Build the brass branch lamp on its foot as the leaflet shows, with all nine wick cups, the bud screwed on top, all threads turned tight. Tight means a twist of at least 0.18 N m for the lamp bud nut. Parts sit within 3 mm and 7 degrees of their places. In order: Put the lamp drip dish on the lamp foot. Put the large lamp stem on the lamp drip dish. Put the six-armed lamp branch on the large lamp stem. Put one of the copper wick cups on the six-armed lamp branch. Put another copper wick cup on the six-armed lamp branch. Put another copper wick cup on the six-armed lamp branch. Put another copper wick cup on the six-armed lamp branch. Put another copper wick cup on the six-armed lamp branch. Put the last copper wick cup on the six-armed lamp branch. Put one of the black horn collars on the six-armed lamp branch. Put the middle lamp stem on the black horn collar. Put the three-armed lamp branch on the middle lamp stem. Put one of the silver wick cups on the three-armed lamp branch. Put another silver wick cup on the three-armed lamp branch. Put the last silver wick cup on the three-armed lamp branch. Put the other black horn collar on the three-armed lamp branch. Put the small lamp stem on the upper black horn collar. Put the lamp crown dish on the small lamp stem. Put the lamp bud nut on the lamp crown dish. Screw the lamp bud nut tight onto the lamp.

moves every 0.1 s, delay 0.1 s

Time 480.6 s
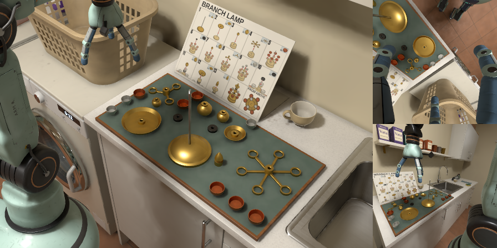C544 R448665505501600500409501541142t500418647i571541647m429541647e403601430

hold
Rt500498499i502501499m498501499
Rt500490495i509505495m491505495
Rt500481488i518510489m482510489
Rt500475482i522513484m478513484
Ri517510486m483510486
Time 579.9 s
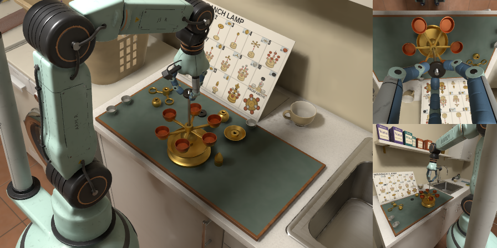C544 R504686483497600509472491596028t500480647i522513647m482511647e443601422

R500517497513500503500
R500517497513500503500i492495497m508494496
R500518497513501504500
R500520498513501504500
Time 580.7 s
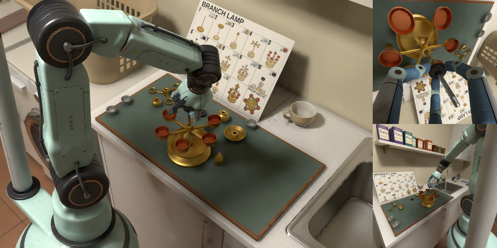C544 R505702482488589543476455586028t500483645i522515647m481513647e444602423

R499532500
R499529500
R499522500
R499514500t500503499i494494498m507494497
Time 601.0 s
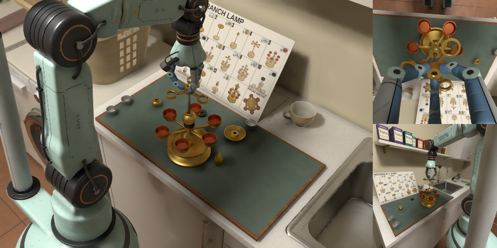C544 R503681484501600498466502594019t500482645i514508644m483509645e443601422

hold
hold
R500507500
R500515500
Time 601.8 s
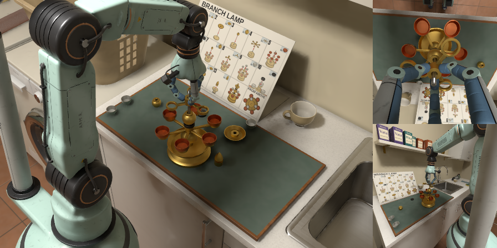C544 R503693484501600498466502594019t500482645i514508644m483509645e445602424

R500520500
R500511500t500508496i491495495m511493494
R499504500t500503499i497498499m504497499
Rt500499500i501501500m499500500
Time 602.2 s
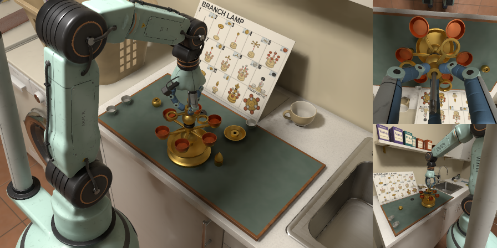C544 R503700484502600499466502594020t500482645i514508644m483509645e447602427

R500501500t500497500i503502500m497502500
Rt500496500i503502500m497502500
hold
Ri503502500
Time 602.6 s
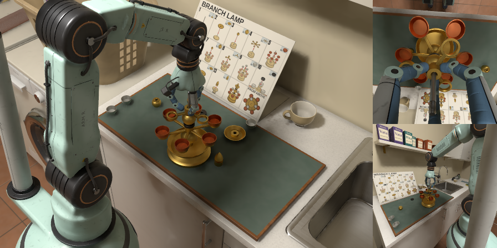C544 R503701484501600499465502594026t500478645i517510644m480511645e447602427

Rt500497501i504502501m498501501
Rt500497501i504503502m498502501
Rt500497501i504502502m498502501
Rt500498501i503502501
hold
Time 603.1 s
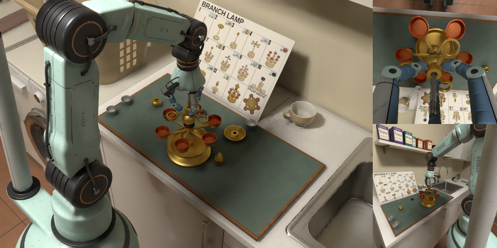C544 R503700484501600499465502594036t500474646i523513646m478513646e447602427

Rm499501500
R500498500
R500490500
R500479500
R500465500
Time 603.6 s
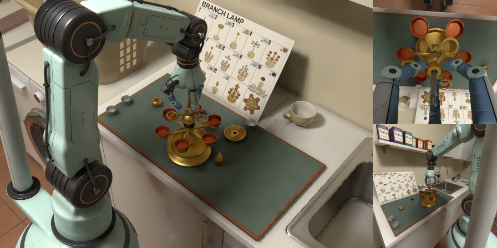C544 R503697484501600499466502594037t500473647i523513646m477514646e447602426

R502459502t500494500i505503500m495503500
R509474510500501500500
R518495519
R524515526
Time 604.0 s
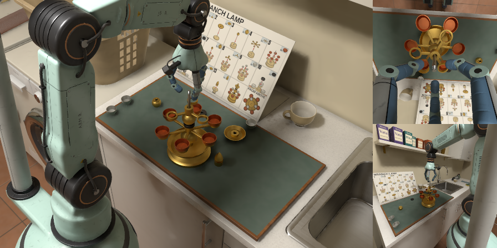C544 R505684486502600499466502594046t500468647i527516646m473516646e445602425

R527528528500501500500t500499500
R528533528501501500500m499500500
R528534526501501500500
R530534524501501500500
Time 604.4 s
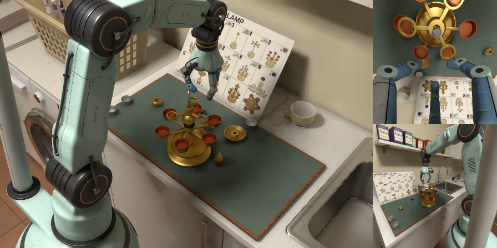C544 R517696498501600499467502595049t500467647i528516646m472516646e457606437

R532534521501501500500
R535534517
R536534514501502499500
R537534511
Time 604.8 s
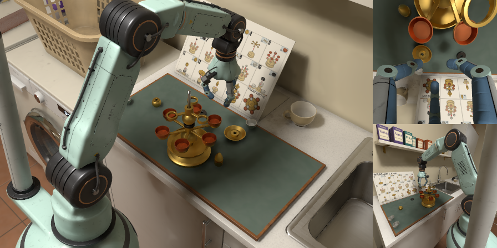C544 R534713507500600499469501595049t500467647i528516646m471516646e475618453

R538534508
R538533507501501500500
R537531506
R530525504
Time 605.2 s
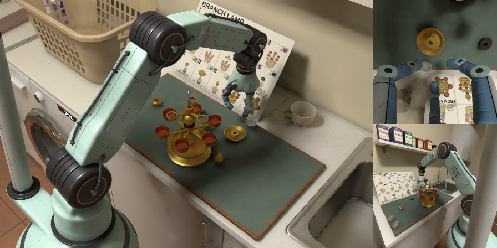C544 R548726510500600499470500596049t500467647i528516646m471516646e485627459

R521518503500501499500
R510509502
hold
hold
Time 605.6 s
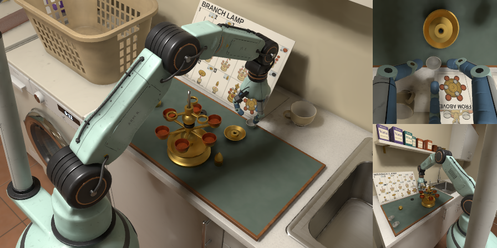C544 R556732512500600499471501596049t500467647i528516646m471516646e492636462

hold
R500507499
R500515499
R500519499
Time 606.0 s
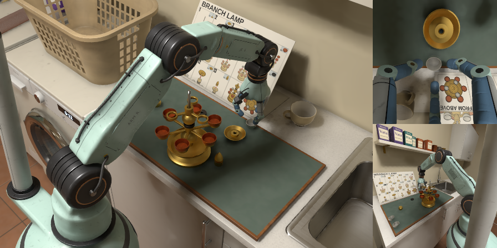C544 R556735511500600499471501596049t500467647i528516646m471516646e493637463

R500519499t500506500i495497500m505497500
R500515499t500512500i490494500m510494500
R500510500t500512500m510494500
R499505500t500502500i498499500m502499500
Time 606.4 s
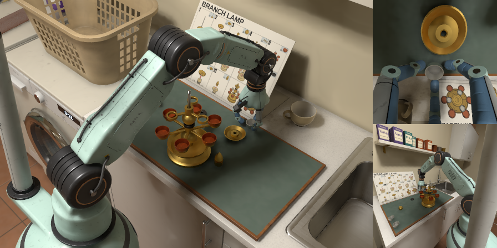C544 R556742511500600499471501596033t500476647i521512647m478513647e494639464

Rt500501498i498499498m503498498
Rt500503497i495497497m506497496
Rt500502498i497498498m504498497
Rt500503499i496498498m504498498
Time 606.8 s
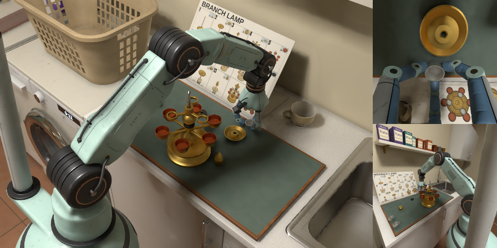C544 R555742511500600499471501596031t500476645i520511645m479512645e494639464

hold
hold
hold
R501492500m504497499
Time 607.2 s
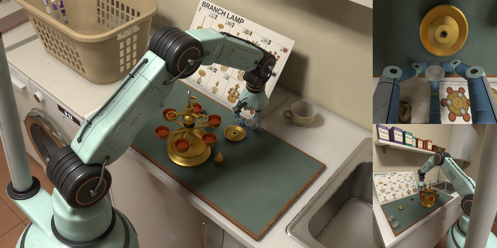C544 R556742511500600499471501596031t500476646i520511645m479512645e494639464

R500483499
R494474492500499500500
R487467484500498500500
R482465478500496500500t500504498i495498498m506497497
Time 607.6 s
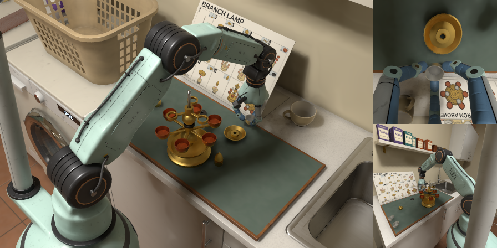C544 R554734509500600500470501595031t500476646i520511645m478512646e492635462

R479466473500495500500t500505498i494497498m507496497
R478467471500495501500
R477466471500495501500t500505498
R476467471500495500500
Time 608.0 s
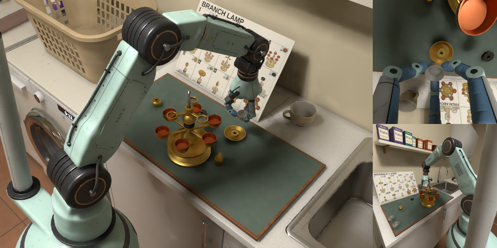C544 R545719497500600500463500593031t500477645i520511645m479512645e482621452

R476467470499495500500
R477467470499495501500i493497497
R477467471499495501500m507495497
R474468473500495501500
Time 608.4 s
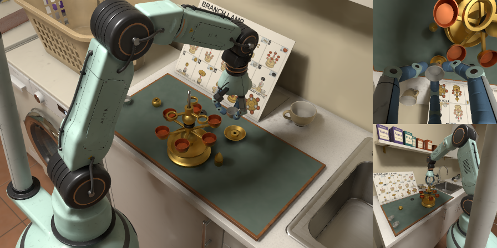C544 R534704484501600500456500590031t500477645i520511645m479512645e468610440

R470470476500495501500
R465476482499495501500
R463482489499496500500
R469490496499497500500
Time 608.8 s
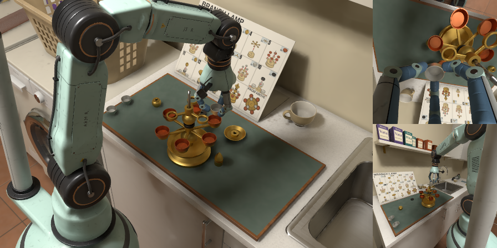C544 R518692474501600500450500586031t500477645i520511645m479512645e449603427

R477497501500498501500
R489500502
R497500501500499501500
hold
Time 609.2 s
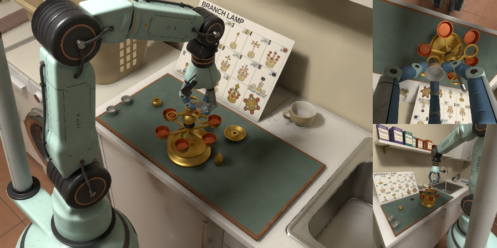C544 R512691475500600500448500585031t500477645i520511645m479512645e445602424

hold
R501507500i494496497m507496497
R502515500
R502518500
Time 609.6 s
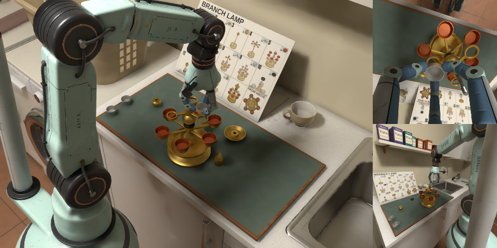C544 R512693475500600500447500585030t500477645i520511645m479512645e446602425

R502517500
R500513500
R500508500t500504498i496497498m505497498
R500504500t500501500i498499500m502499500
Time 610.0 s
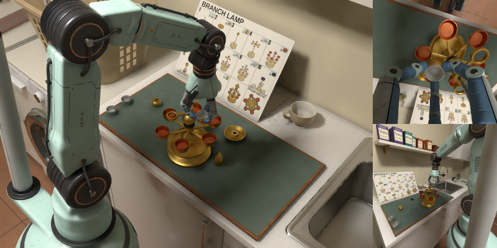C544 R513700475500600500447500585031t500476645i520511645m479512645e449603427

Rt500499500i501501500m499501500
Rt500497500i503502500m497502500
Rt500495500i504503500m495503500
Rt500493501i507504501m494504501
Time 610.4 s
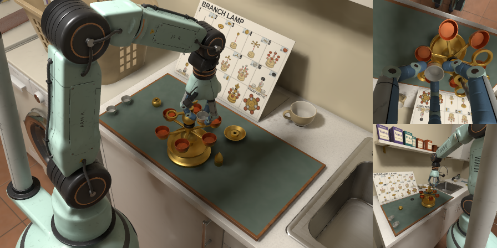C544 R513701475500600500447500585037t500473645i522512645m476513645e449603427

hold
Ri504503501
Rt500498500i502502501
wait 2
R499489499
